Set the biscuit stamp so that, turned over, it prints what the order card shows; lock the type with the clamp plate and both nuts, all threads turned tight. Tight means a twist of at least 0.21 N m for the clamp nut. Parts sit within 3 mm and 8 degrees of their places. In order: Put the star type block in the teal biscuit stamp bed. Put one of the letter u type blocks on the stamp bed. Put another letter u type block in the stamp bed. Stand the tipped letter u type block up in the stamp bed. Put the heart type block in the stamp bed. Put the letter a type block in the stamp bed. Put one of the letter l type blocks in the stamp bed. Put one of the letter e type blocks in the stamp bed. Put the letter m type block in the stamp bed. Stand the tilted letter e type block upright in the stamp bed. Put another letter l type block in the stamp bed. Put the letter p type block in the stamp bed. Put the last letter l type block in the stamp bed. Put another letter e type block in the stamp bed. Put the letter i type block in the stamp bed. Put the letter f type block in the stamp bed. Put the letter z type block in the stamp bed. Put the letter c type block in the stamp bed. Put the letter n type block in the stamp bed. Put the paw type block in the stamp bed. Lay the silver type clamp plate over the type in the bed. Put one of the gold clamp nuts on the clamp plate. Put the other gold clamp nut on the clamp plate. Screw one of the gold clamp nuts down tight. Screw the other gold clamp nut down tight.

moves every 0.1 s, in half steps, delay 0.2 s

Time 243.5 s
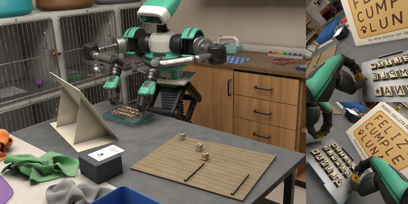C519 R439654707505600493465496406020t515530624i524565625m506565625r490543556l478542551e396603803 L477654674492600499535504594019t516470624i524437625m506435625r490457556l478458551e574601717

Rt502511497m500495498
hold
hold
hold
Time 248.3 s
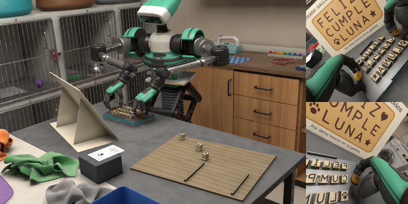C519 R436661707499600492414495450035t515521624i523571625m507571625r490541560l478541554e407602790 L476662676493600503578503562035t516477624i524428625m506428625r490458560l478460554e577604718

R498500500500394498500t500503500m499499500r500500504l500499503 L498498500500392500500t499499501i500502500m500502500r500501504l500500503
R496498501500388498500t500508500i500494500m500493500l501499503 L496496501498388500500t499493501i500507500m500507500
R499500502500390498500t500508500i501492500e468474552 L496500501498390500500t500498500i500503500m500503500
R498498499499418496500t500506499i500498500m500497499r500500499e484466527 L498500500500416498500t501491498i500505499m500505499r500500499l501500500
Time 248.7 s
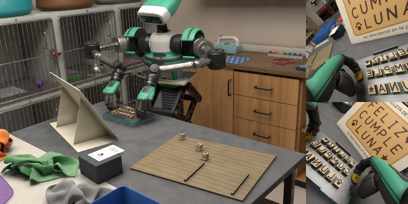C519 R436661707504600495466496406032t515524624i523570625m506570625r490541566l478539559e396600804 L476661675492600498519504598031t515476625i524430626m506430625r490460565l478461559e569608716

R497494497497458497500t501512497i499495499m499494498r500500497l500501498 L500500500501454498500t500496500i500501500m500504500r500499500l501500500
R500498500t502519493i498492497m499491496l501500497e499490502 Li500499500m500505500r500500501
R502496500500500500500i499491497r500500497l501500497e502484500 L500498502500500500500t500501500i500501500m500501500r500500501
R502498500502524500500t502519494i499489497m500491497r500500497l501501497 L500500502500524500500t501490497i499505499m500504498r500500498l500500499
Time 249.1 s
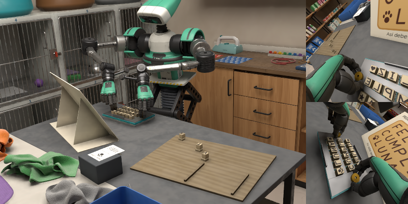C519 R436661707507600496504496400020t515531623i523567625m506565624r490541564l479539558e394596808 L475661675494600495480504598023t515471625i524433625m507434626r490459566l479461559e558609715

R502498500502558500500l501500498 L502500501500558500500t501485495i499508498m499507496r500500497l500500497e553490505
R502498501500584500500r500500497l500500498 L504500501500584500500t501488496i499506498r500500497
R504498499499600502500l500500498 L504498499500600500500t500488496i499507498r500500497l501500497
R504498499499610502500r500501497l500500498 L502498500500608500500t500486495i499508498m500508497r500500497e570486517
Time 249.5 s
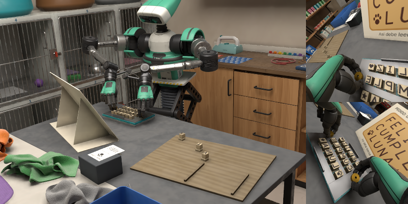C519 R436661707506600495471497404019t515531623i524566625m506564624r490540561l479539555e396594804 L475662675493600497514504599020t517469624i523434625m506434625r490460564l479461557e567608716

R501498498500606502500 L502498500500604502500t499484495i499510498m500509497r500500497l501499498
R501498498500596502500r500501498l500501498 L501498498500596502500t499483494i499510497m500510496r500500497l500500498
R500498498501590504500 L501498498500588502500l500500498e509496502
R500498498501586504500t504520493i499492498r500501498 L500498498500586502500r500499497l500500498
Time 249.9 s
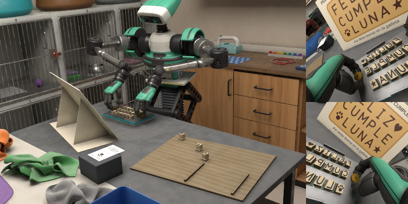C519 R437661707501600492416496446019t514530624i523565625m506563624r490541558l479540552e407595791 L476662675494600503575503567019t516468623i524435625m506434625r490460560l479460554e577606718

R500498498500586502500 L500496498500584502500
R500498498500568502500t502510497i499496499m500496499 L500496498500568502500t500492498i499505499m500505499r500500499
R498498499500540502500t500499500i500500499m500499500r500499501 L498496499500538502500t500499500i500499500m500500501r500501501l500500501
Ri500501500m500501500 L498496500t500501500m500499500
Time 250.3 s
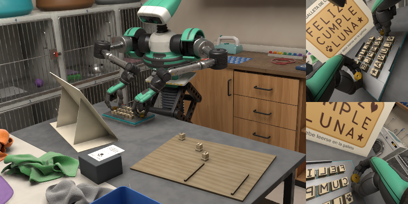C519 R437661707496600493400496498019t513530624i524565625m506564625r490542556l479541551e419598781 L476662675495600506598503518019t515469623i524435625m506434625r491459558l479460552e573608717

R498498500500502500500t501499500i500502500m500502500 Lt500501500i500498500m500498500r500500501
R500500500500480500500t501499500i500503501m500502500 L500500502500480500500t500501499i500498500m500497499
R498500500500450500500t501498500i500503500m500503500 L500500502500450500500t500502499i500497500
R497500503500428500500t502495500i500505500m500505500r500500503l500499502 L500500502500426500500t500503500i500496500m500497500
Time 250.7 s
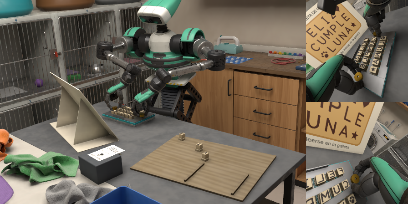C519 R437661707495600493400495500024t513527624i523567625m506566625r490541557l479541551e420598780 L476661675495600507599504516024t516471624i524433625m506432625r491460559l479460553e573608717

R497500505500418498500t502495500i500503500m500505500r500500504l500499505 L500500506500418500500t500504500r500500502l500500502
R499498504500414498500i500503500r500499503l500499504 L499500504500416500500t500504501r500500503l500501504e507514504
R499500502500412498500r500500502 L499498502500412500500t499504501i500499500r500500504e490540502
R498500500500402498500r500500502l500500502 L500500500500400500500r499500504l500501504
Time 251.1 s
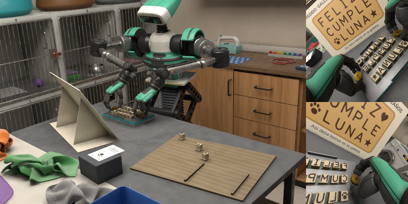C519 R436661707500600492415495448034t515522624i524571625m506571625r491541561l478539555e407595790 L476661676493600503577503564031t516475623i524429625m506429625r491460561l479460555e577607718

R498500500501392498500t500503500i500498500m500498500r499500505l501500504 L498500500500390500500t500498500i500501500m501502500r499500504
R496500501500392498500t500508500i500493500m500492500 L498500500500390500500t500495500i500507500m501508500
R498500500500398498500t500501500i500500501m500500501e474474544 L497500503500396498500i500510500m500505500
R498498499498426499500t501508499i500497500m500497499r500500499l500500499e491466521 L499500502500422498500t500496500i500504500m500505500
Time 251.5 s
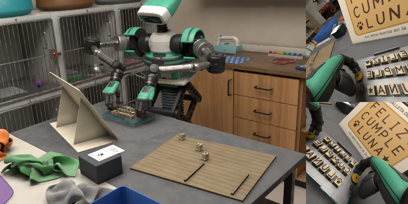C519 R436661707504600495461497408033t515523624i524571625m506570625r490540564l479539558e399594800 L476661675492600498525504597032t515476624i524430625m506430625r490460565l478461559e572612717

R497494497498462499500t500502500i500501500m500500499r501500500l500500501 L500500502500458498500t500496500i500498500m500499500
Rm500499500l500500501
Rt500501500i500498500m500499500r500500501l500500501e503490497 L502500501501500498500t500501500i499500500m500501499
R502500501502524500500t501510498i499494499m500495499r499500498l500500498 L502500501501524498500t500493498i499506499m500506498r500500499l501499499
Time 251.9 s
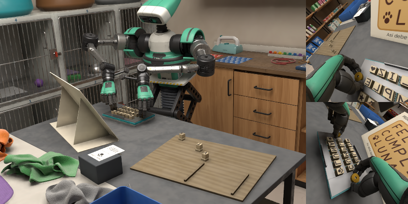C519 R436661707507600496503496400025t515528624i524568625m506567625r491540565l479539560e395589806 L475661675494600494481505598024t515471624i524433625m507433626r490460566l478461559e558614716

R502500501502556500500t502519494i499489497m500491496r499500497l501500497 L502500500502556500500t501486496i499509498m499509497r500500497l501499497e553488505
R502500501500580502500m500491497r500500497 L502500500500580500500t501488496
R502500500499596502500t503518494i499489497r500500497l501501497 L502498501500596500500t501486496r500500497
R504498499499608502500r500500497 L502500501500608500500t500484495i499508498m500508497r500500497l501500498
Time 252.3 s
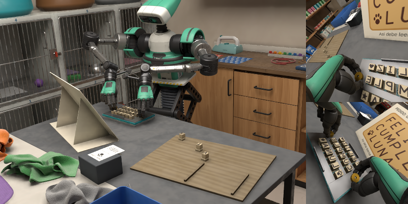C519 R436661707506600495472497404020t515531623i524566625m506565624r490540563l479539558e398587803 L475661675493600497512504599020t516470624i524435625m506435625r490460563l479460557e567613716

R501498498499608502500t503519493i498489497m499491497l500500498 L502500500500606502500t500482494i499510497m500510496l501499498e555480513
R501498498500600502500t503520493m499492497r500500497l500500498 L502500500500598502500t500481494i498512497m500511496r500500497l500500498
R501498498500594502500 L501498498500592502500r500499497l500500498
R500498498500592502500t504521493r500501497l500501498 L500498498500590502500i498511497l500500498
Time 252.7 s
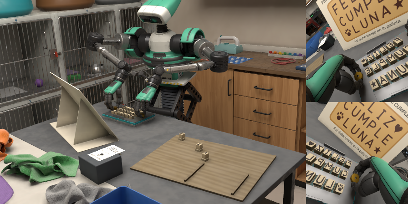C519 R436661707501600492416496445019t514530624i524564625m506563624r490540560l479540555e408588790 L476662675493600502574503567019t516469624i524435625m506434625r490460560l479460555e577610719

R499498496500590502500 L500498498500590502500r500499498l500499498
R500498498500566502500i499491498r500501498l500501498 L498498499500566502500
R500498498500534502500 L498498500500532502500r500499498l500499499
Lt500482494i499510497l500499499
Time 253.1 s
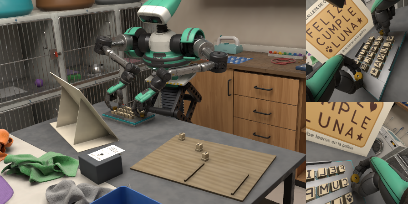C519 R437661707496600493400496495019t514530624i523564625m506563624r490541557l478541553e418591782 L476662675495600506598504520019t516469624i523435625m506435625r490459558l478459552e575611718

Rt505521493i499491497r500501499l500501499 Lt499487496i499507498m500507497r500499499l500499499
L500498500502500500500r500499499
Lt500487496
Lr499499499
